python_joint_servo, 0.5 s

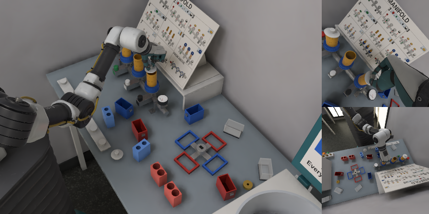R joints 43 -8 72 -15 -79 11, 648 -183 208, 0 0 -100, 99 -17 0, 5, tips 16 29 124, 16 54 125, 6 45 63, -10 43 56, -21 41 51. Torso joints 424. Base. Camera -292 -764 1186, 58 33 -74, 50 -87 0
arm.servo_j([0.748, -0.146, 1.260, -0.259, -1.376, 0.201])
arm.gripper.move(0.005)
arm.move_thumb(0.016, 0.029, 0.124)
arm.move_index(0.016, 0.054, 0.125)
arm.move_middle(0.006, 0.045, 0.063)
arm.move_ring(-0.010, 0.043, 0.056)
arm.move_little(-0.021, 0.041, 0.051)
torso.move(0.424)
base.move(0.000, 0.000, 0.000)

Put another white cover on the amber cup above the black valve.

arm.servo_j([0.743, -0.146, 1.269, -0.258, -1.380, 0.199])
arm.gripper.move(0.000)
arm.move_thumb(0.018, 0.041, 0.121)
arm.move_index(0.018, 0.044, 0.121)
arm.move_middle(0.006, 0.045, 0.064)
arm.move_ring(-0.011, 0.042, 0.056)
